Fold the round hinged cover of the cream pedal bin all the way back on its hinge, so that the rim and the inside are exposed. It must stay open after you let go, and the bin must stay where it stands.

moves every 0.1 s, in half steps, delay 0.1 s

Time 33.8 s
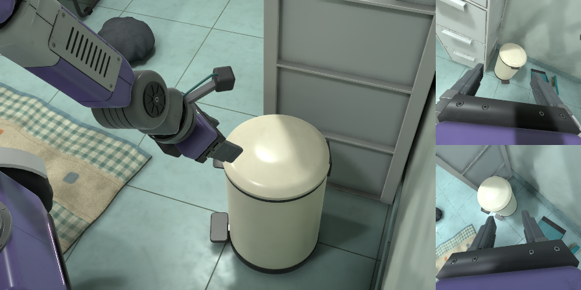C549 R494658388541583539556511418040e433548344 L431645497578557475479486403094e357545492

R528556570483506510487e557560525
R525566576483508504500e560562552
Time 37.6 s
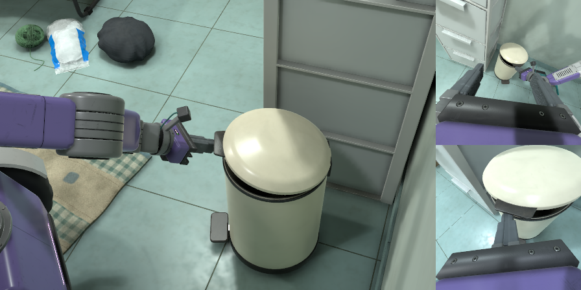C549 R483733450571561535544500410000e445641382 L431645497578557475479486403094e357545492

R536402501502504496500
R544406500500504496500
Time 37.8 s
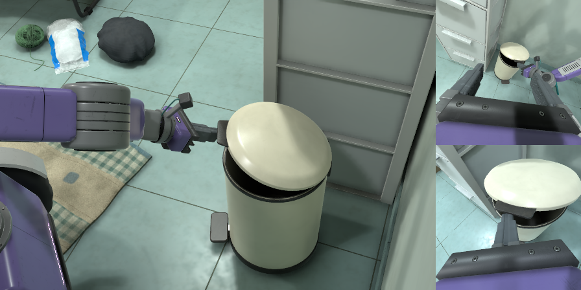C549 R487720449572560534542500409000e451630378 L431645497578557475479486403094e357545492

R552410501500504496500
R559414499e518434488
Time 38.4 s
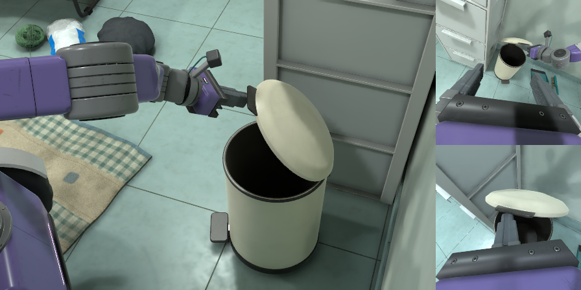C549 R506694449575558532539500408000e455611375 L431645497578557475479486403094e357545492

R585446497
R589452497500504498500
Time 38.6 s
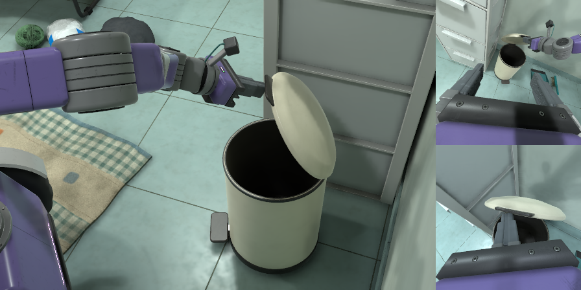C549 R515689449576557531538500408000e456608375 L431645497578557475479486403094e357545492

R593458498500504496500
R593468498
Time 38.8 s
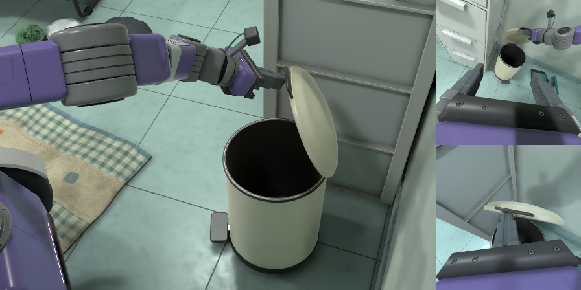C549 R525684449577556530536500407000e455607376 L431645497578557475479486403094e357545492

R589478497502502498500
R583486496502504498500
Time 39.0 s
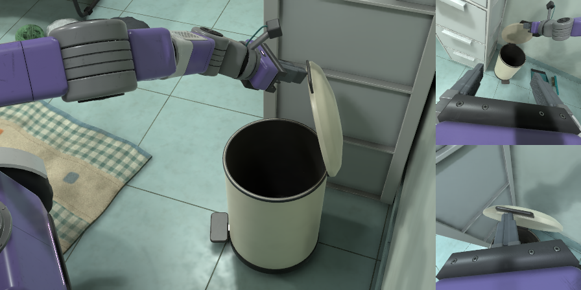C549 R535681449577556530536500407000e455608379 L431645497578557475479486403094e357545492

R571492497
R557496497500502498500
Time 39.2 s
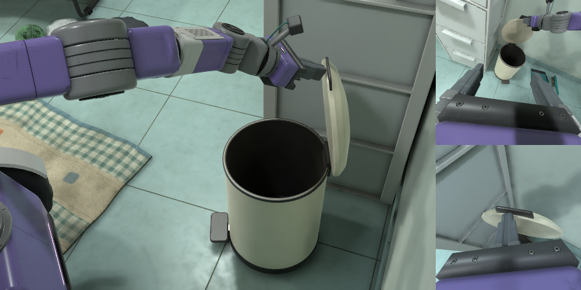C549 R542680449578555529535500406000e454609381 L431645497578557475479486403094e357545492

R543500497
R530502500
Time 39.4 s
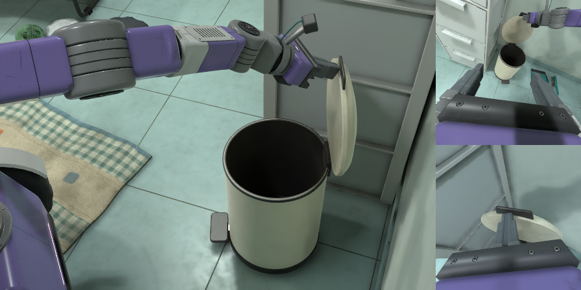C549 R547680448578555529534500406000e453613385 L431645497578557475479486403094e357545492

R518502500
R512500500
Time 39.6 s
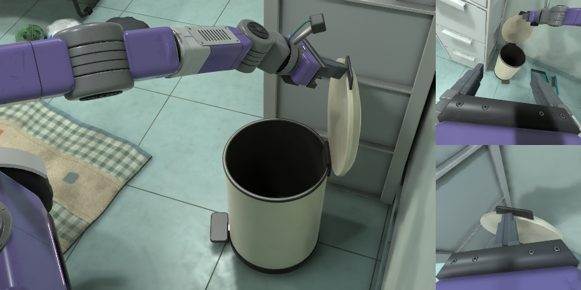C549 R550680448578555529534500406000e451617389 L431645497578557475479486403094e357545492

R506500501500502498500
hold
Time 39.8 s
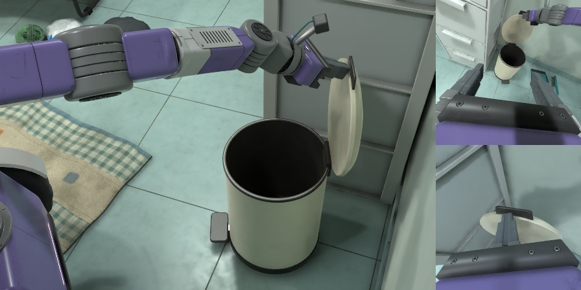C549 R551680448579555529534500406000e450618389 L431645497578557475479486403094e357545492

hold
hold
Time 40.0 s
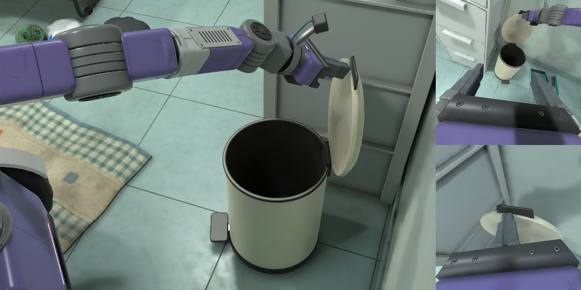C549 R551680448579554528534500406000e450618390 L431645497578557475479486403094e357545492

hold
R482494500
R462484501500500502535
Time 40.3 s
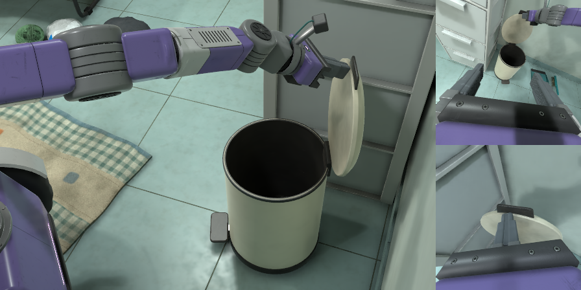C549 R551680448579554528534500406000e450618390 L431645497578557475479486403094e357545492

R441470501
R423464500500500500540
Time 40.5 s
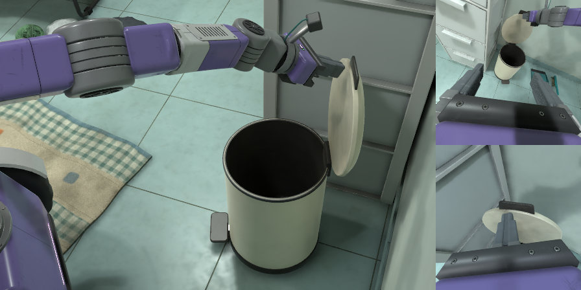C549 R546678449579555528534500406000e453608384 L431645497578557475479486403094e357545492

R409458503500500500540
R401456502500500500540
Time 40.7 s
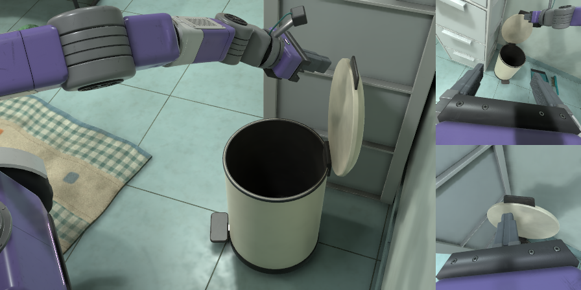C549 R537674449579554528534500406012e455600378 L431645497578557475479486403094e357545492

R407458504500500500540
R419464502500500500540
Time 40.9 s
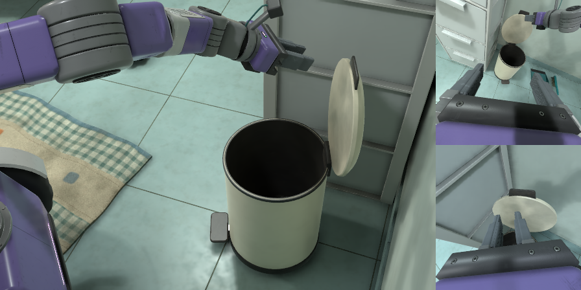C549 R526669449579554529534500406041e455593375 L431645497578557475479486403094e357545492

R441474503500500502540
R462482501500500502532
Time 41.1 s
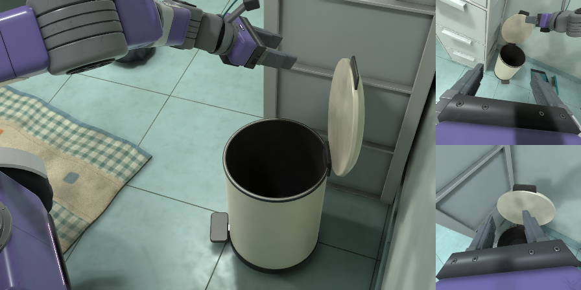C549 R518665449579554529534500406070e454589374 L431645497578557475479486403094e357545492

R480492501
hold
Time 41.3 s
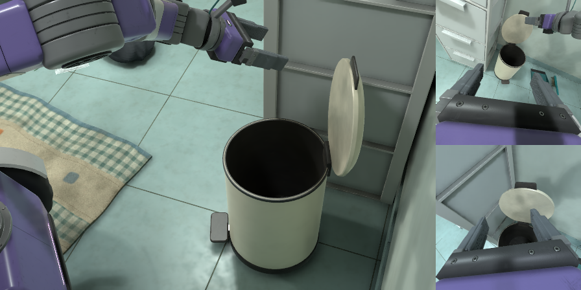C549 R515664449579555529534500406094e454588373 L431645497578557475479486403094e357545492

R500500500
hold
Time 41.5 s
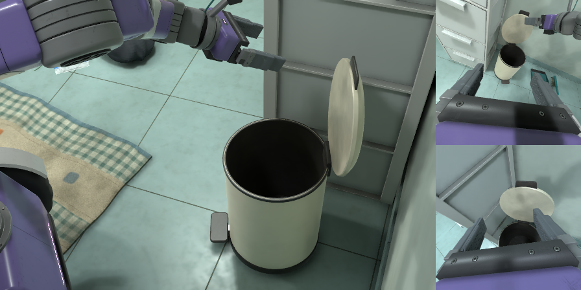C549 R514664449579555529534500406094e454588373 L431645497578557475479486403094e357545492

hold
hold
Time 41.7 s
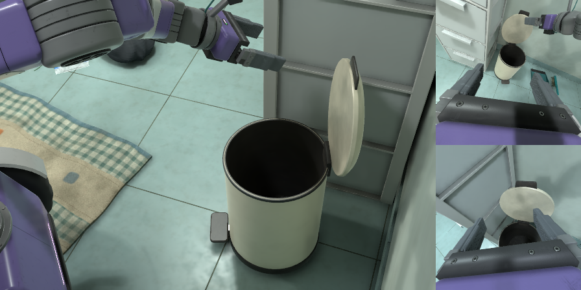C549 R514664449579555529534500406094e454588373 L431645497578557475479486403094e357545492

hold
hold
